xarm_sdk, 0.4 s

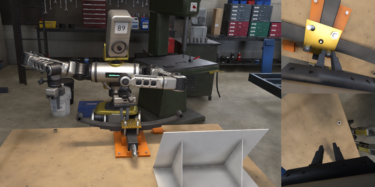R 384 -285 182, 0 0 -100, -99 16 0, 30. L 379 65 135, 0 0 -100, 17 -99 0, 19. Base. Camera 1661 92 720, -94 4 -33, 3 100 3
right.set_servo_cartesian([383.9, -284.7, 182.4, -179.9, -0.1, -99.1])
right.set_gripper_position(234)
left.set_servo_cartesian([379.0, 64.9, 135.1, -179.8, 0.2, 9.9])
left.set_gripper_position(146)
base.move(0.0, 0.0, 0.0)

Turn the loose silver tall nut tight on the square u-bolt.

right.set_servo_cartesian([383.9, -284.8, 182.5, -179.9, -0.1, -99.1])
left.set_servo_cartesian([378.9, 64.8, 135.1, -179.8, 0.2, 9.9])
left.set_gripper_position(231)
base.move(0.0, 0.2, 0.0)
